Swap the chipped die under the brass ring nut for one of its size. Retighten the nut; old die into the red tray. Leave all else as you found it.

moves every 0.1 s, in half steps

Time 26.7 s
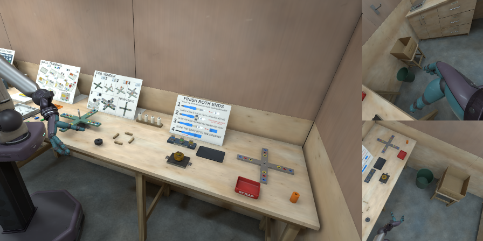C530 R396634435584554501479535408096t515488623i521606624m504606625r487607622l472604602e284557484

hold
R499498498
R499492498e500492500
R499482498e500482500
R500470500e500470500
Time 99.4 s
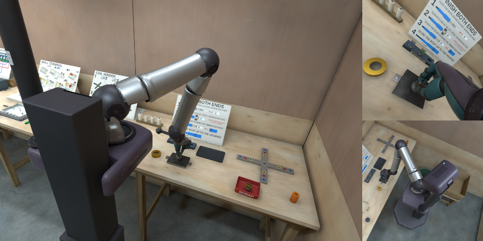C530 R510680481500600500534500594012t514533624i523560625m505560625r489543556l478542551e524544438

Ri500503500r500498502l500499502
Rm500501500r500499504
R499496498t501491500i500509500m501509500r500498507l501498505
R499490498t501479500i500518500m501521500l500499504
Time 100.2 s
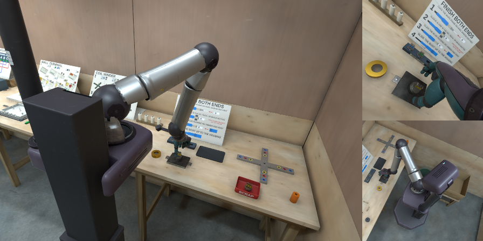C530 R509675481500600500532500595071t515504624i524590625m506589626r490541564l478540558e523540438

R458470510500468500500r500500502l501500501
R441488516500452500500
R428502520500440500500r500499501
R418510522500434500500l500499501
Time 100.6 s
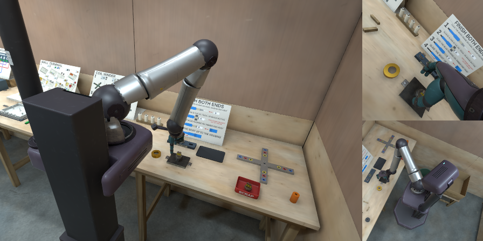C530 R499673484500600500504500600072t515503624i524590625m506590626r490540566l479540559e522538438

R416514523500434500500
R417520520501436502500
R426524521501442502500
R435532517501452502500
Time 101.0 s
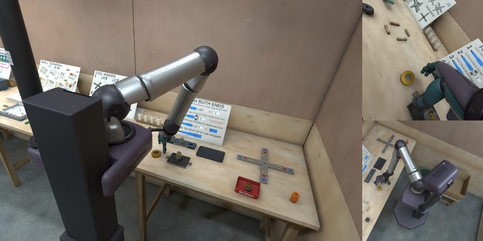C530 R485677488500600500468500595072t515503624i524590625m506590626r490540566l478539559e523543439

R447536513502464499500
R457540511500474500500
R468536506500482500500
R480526505501488502500
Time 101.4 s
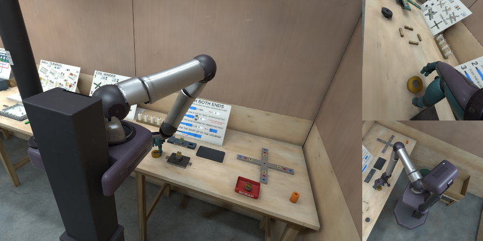C530 R478683490500600500454501589072t515503624i524590625m506590626r490540566l478539559e523551443

R487514501
R494508501500496500500
hold
hold
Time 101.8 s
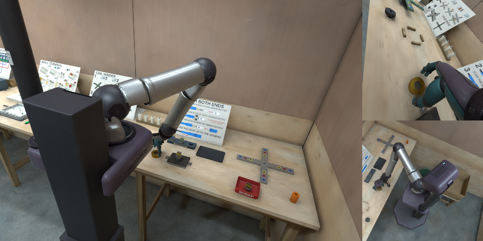C530 R477685491500600499451501587072t515503624i524590625m506590626r490540566l478539559e524554443

hold
R497506499t500504500i500496500m500497500
R497512499t500505500i500495500m500495500
R497520499t500505500i500495500
R499524498t500504500i500498500m500498499
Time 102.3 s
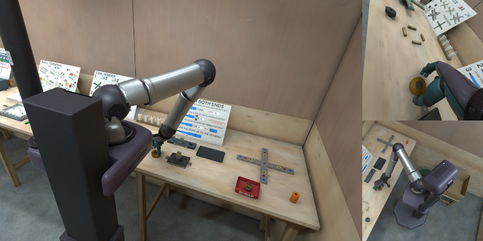C530 R477687491500600499451501587063t515507624i524585625m506586626r490540566l478539559e524556444

R499522498t500513500i499494500m500494499r500501498l501500499
R499518498t500505500i499497500m500497500r500500499l501500500
R499510498t500499500i499500500m500500501r501500500
Rt500494500i500502500r500500501l500500501
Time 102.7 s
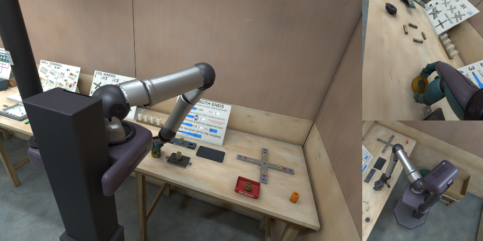C530 R477690491500600499451501587054t515514624i523582625m506582625r490540565l479539559e524559445

hold
Rt500506500i501494500m500493500
Rt500503500i500499500m500498499
Rt500512499i500495500m500494499r500500498l500500499
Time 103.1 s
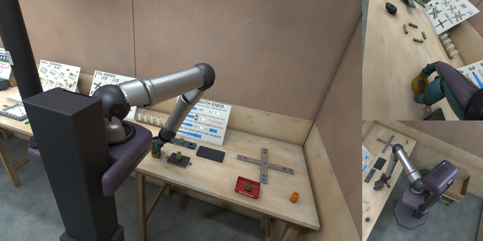C530 R477690491500600499451501587051t515514625i524580625m506580626r490540566l479539560e524559445

Rt500504500i500495500m500500499r501500500l501500500
Rt500499500
Rt500506499i500497499m500496499
Rt501519497i499493499m500491499r499500497l500500498
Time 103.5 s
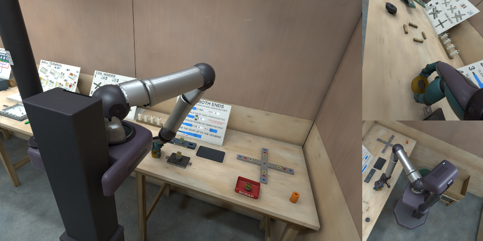C530 R477690491500600499451501587050t515514624i524578626m506579625r491540566l479539560e524559445

Rt503530493i499488498m500487497
Rt503529493i499487498m500487497l501500497
Rt503529493i498485498m500485497r500500497l501501497
hold
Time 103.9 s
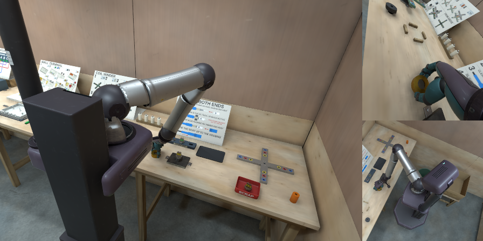C530 R477690491500600499451501587046t515517624i524578625m506578625r490540562l479539556e524559445

Rr500500497l500500498
Rm500486496r500501497l500500498
hold
Ri499485497r500501497l500501498
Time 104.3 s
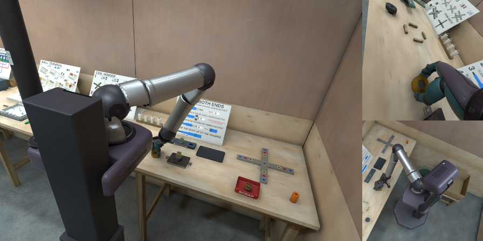C530 R477690491500600500451500587046t515517624i524578625m506578625r490541559l479540553e524559445

R499496498
R499490498
R501476497502496499500r500501499l500501499
R505460498502492499500
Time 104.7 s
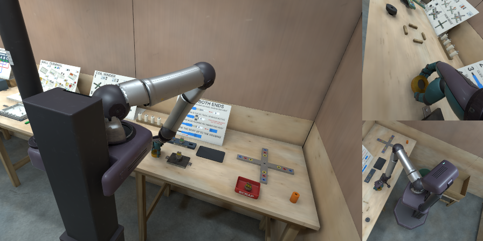C530 R477688491500600500450500587046t515517624i524578625m506578625r490542557l478541552e524558444

R513446494501482502500
R520436491501468502500r499501499l500501499
R536434488500454500500e587570315
R552436485501440497500e580606299
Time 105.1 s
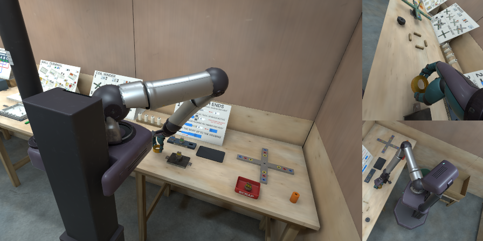C530 R480679489500600500434500576046t515517624i524578625m506578625r490543556l478542551e533558428

R564444482502434499500e550618325
R570456479501428502500
R571470478499428503500
R573484477499426503500
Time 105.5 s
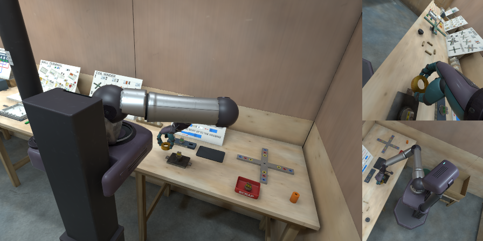C530 R492672486501600500410501543046t515517624i524578625m506578625r489543556l478542551e539575404

R574492475501428502500
R573498473501432502500
R566500476500440500500e496518524
R555504481498450501500
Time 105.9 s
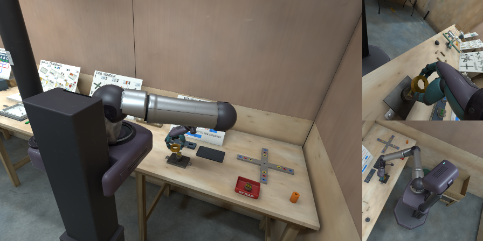C530 R505671482500600501400500506046t515517624i524578625m506578625r489543556l478542551e539579405

R538504487498464501500
R523504492498478501500
R511500495
R505500496499494498500
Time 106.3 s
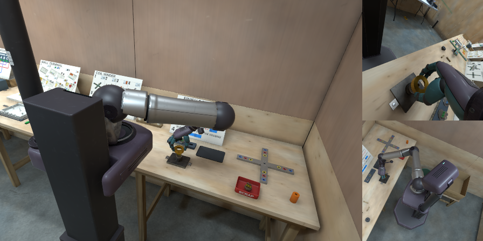C530 R509672481499600500400499493046t515517624i524578625m506578625r489543556l478542551e538581408

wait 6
R497498499
hold
hold
R498502501
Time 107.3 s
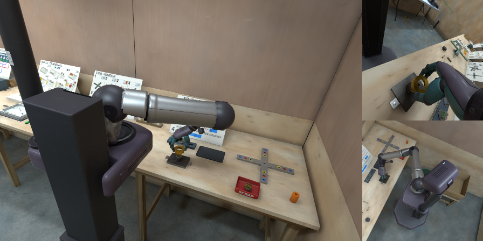C530 R509672481500600500400500492046t515517624i524578625m506578625r489543556l478542551e538580408

R498506501
R498516501
R497524499
R497532499
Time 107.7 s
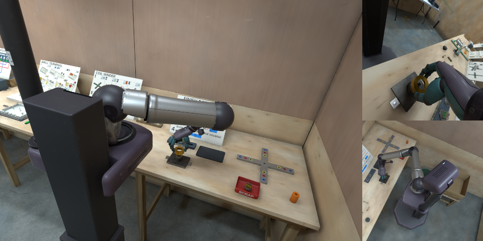C530 R509675481500600500400500492046t515517624i524578625m506578625r489543556l478542551e538582409

R497534499
R497532499
R497526499
R499518498
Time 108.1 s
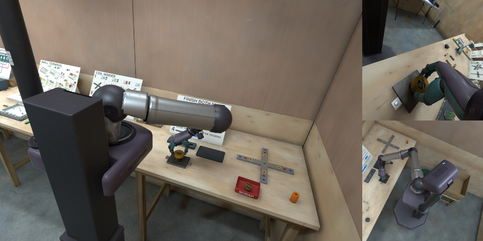C530 R509681481500600500400500492046t515517624i524578625m506578625r489543556l478542551e537585411

R499510498
R499504498
hold
hold
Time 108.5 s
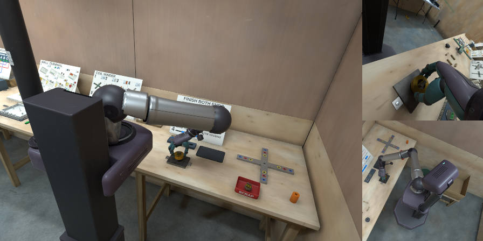C530 R509682481500600500400500492046t516517624i524577625m506577625r489543556l478542551e537586411

R497500499500524500500t503533491i497484497m500485496r500501500e503506477
R497500499500550500500t503534490
R497500499500588500500
R497500499502616499500e509490395
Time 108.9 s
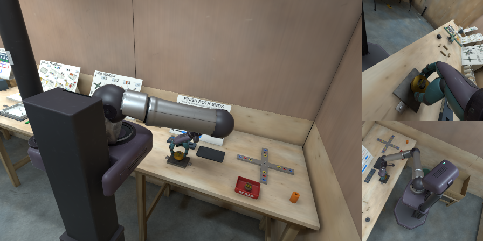C530 R509682481501600499403501524046t516517624i523578625m506577625r490543556l478542551e538586404

R497500499502634499500
R497500499502638499500
R496502500501626502500
R492502502501610502500
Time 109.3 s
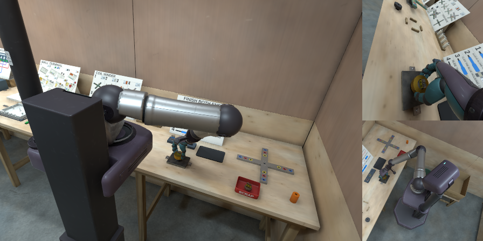C530 R509682481500600499447501585046t516517624i523577625m506577625r490543556l478542551e539576392

R489502501501598502500e475330676
R492500502501600502500e443344722
R496502502499608498500e413386733
R498502501498616496500t509535491i499487498e391428724
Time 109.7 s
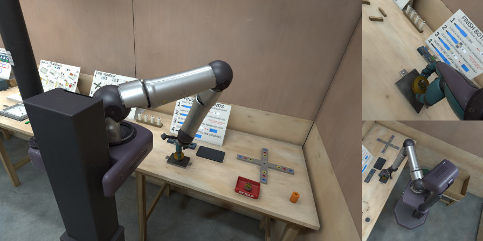C530 R509682481498600500505500600046t511516624i523576625m506577625r490543556l478542551e533551422

R500500500498622495500
R500502500498626496500t510534491
R500502500497632497500
R498502501497634497500e427512591
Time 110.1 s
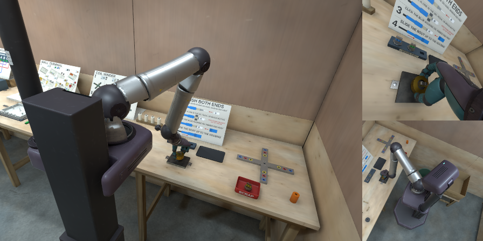C530 R510682481499600501572500570046t516516624i523576625m506576625r490543556l478542551e518546448

R496502502497638499500
R496502502497640499500t504533491m500487496e457524550
R495502502498642501500
R495502502498642501500
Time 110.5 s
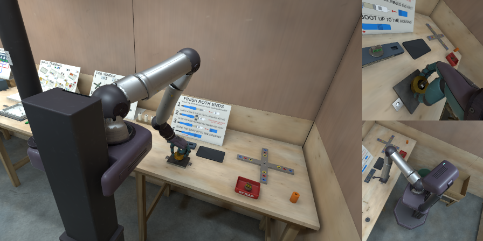C530 R510682481501600501600500495046t515516624i523576625m506576625r490543556l478542551e510549458

R495502502498642501500
R496502502499634503500
R496502502499614503500
R496502502499586503500t503522496i499491499m500491498
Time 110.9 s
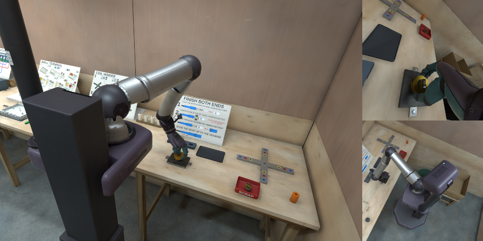C530 R510682480501600500570499429046t516516624i523577626m506576625r490543556l478542551e511556458

R496502502499550503500t500505500i500498500m500498500
Rt500498500i500501500m500501500
Rt500496500i500503500m500503500
Rt500493500i500506500m500506500r500499501l500500501
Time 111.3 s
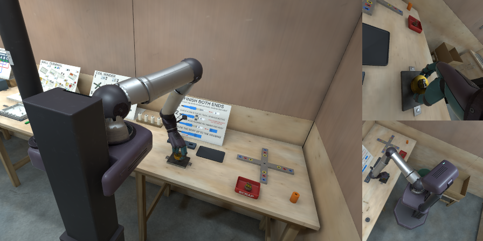C530 R509682480500600499558499419052t516513624i524580626m506579625r490543556l478542551e513558457

Ri500506500m500507500r500498503l501498503
Rt500498500i500503500m500504500r501497504l501498506
Rt500501500m501500500r500499506l500499503
R500500500502494499500i500499500r500499504l501498503
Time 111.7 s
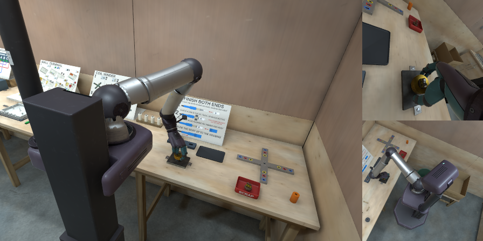C530 R509683481500600500559500419060t515509624i524584626m506584625r490541561l478540555e513559457

R500500500502474499500l501498503
R499500498500446500500r500500502
R499498498500412500500r500500502
R498498496500386500500t500501500r500500502l500500501
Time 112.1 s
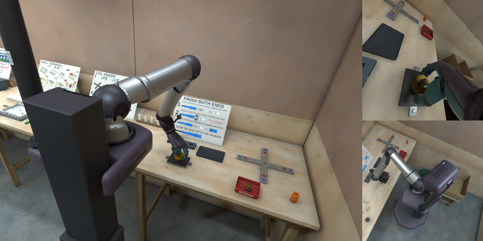C530 R509683481500600500582500443058t515510625i524583626m507583625r490540564l479538558e511556459

R497498499500370500500r500500502l500501501
R497498497500364500500
R498498496500364500500e495466494
R498498495502364499500
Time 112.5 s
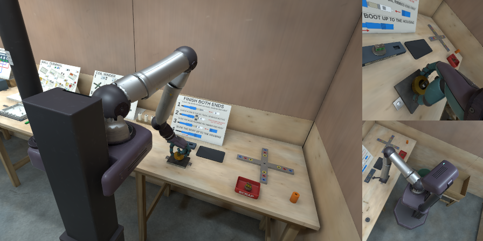C530 R509683481500600499598500518058t516511625i524583626m507583625r490540566l479539559e507548460

R498498495503366501500e537482461
R496498495503368501500
R498498496501370502500e572492421
R498500496501370502500e596502383
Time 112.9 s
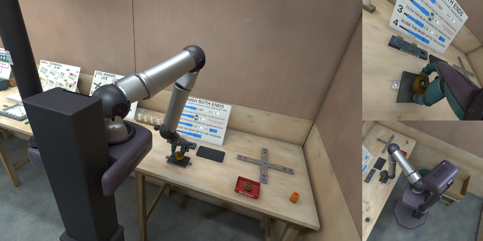C530 R509682481500600499557501582058t516511625i524583626m507583625r490540566l479539559e514546453

R500500496501370502500e621520332
R500498496503370501500e630548284
R503496497504376500500
R508496498504386500500
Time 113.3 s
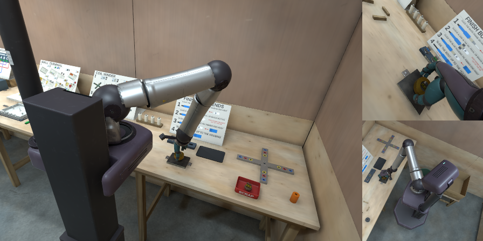C530 R507683481499600499486501599058t516511625i524583626m507583625r490540566l479539559e533551424

R514496498504392498500e554660277
R519496498504392498500e525670328
R516494497504386500500e502650403
R506494499503376503500e491614491
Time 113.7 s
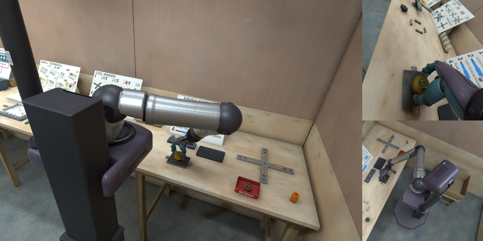C530 R509683480501600500428501570058t516511625i524583626m507583625r490540566l479539559e540575395

R500494500502372504500
R499496503499380503500
R499496503499394503500t499505500i500496500m500495501
R498496501499422503500e489516571
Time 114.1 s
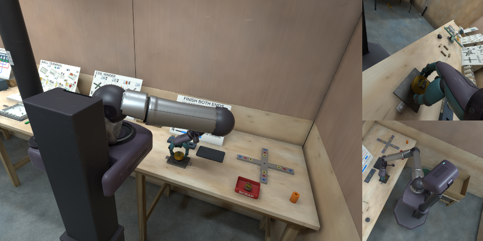C530 R509683481501600500400501509053t515513625i524581626m507581626r490540566l479539559e538584405

R497498499499450503500i500496500m500495500
R499498498500474500500t500500499i500500499m500499500
Rt501513498i499495499m499494498r500500499l500500499
Rt502525495i499489498m499488496r500500497l500500497
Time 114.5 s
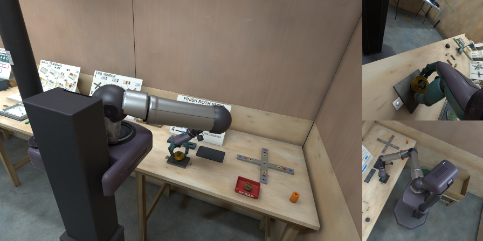C530 R509682481500600500400500492048t515515624i523578625m506578625r490540565l478539559e537586411

Rt502533492i499484498m499483495l501500497
Rt502530493i499486498m500484496r500500497
Ri499485498m500484496r500500497l501501498
R497498499500514500500t503532492i499484497m500483495l501501498
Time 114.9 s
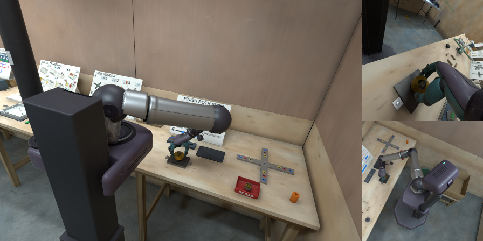C530 R509682481500600500400500492046t515516624i524577625m506577625r490540561l479540555e537586411

R497498499500536500500r500500497l500500498
R497498499500568500500t503533491r500500497l500500498
R497500499500602500500l500500498
R499500498500626500500e510476401
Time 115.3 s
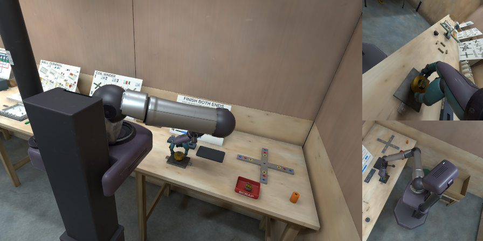C530 R509683481501600499406501533046t515516624i525577625m506577625r490540559l479540553e538584403

R500500500500638500500r500501498l500501498
R498500501502634499500
R496500500502622499500
R493500499503610501500i497484497r499501499l500501499
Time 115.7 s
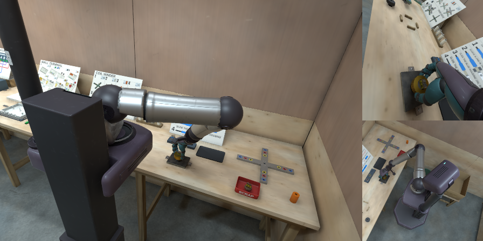C530 R509683481500600499455501589046t514516624i525576625m506577625r490541557l478541551e540571396

R492500502501608502500e455344699
R494500501501614502500e423376726
R498502501499622498500t508534491i499486497r500502499e393416733
R502500499498626495500e385452706
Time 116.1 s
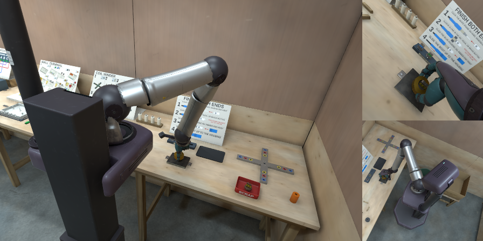C530 R509682481497600500520500598046t512516624i524575625m506577625r490542556l478542551e530549429

R502500499498628495500
R499500498498630495500t508533492m500484496
R499500498497634497500
R497502499497638499500e438516572
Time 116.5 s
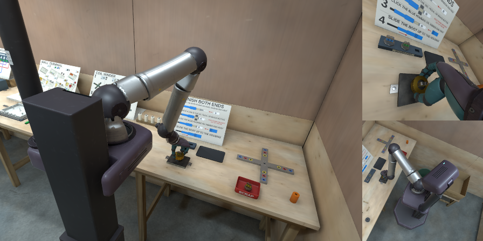C530 R510682481499600501583500556046t516515624i524576625m506576625r490543556l478542551e515547452

R496502500497640499500
R496502500497642499500t503532492i498486497m500487496e476530533
R496502500498642501500e483532525
R496502500498642501500
